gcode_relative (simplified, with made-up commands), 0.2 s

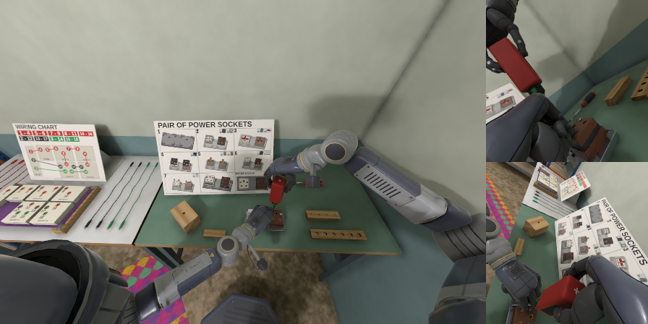R 468 -50 244, 0 0 -100, 33 94 0, 36, tips 15 20 124, 24 70 125, 6 71 125, -10 43 56, -22 42 51. L 449 -52 63, 56 -38 -74, -61 42 -67, 0, tips 21 -44 80, 17 -48 125, 6 -43 74, -10 -40 66, -22 -38 60. Base. Camera 116 10 693, 70 12 -70, 17 -99 0

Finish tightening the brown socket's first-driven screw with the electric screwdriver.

T1 G91 G1 X-0.1 Y-0.4 Z1.7 A0.0 B0.0 C0.0 S20.9
T2 G91 G1 X0.0 Y0.0 Z-0.6
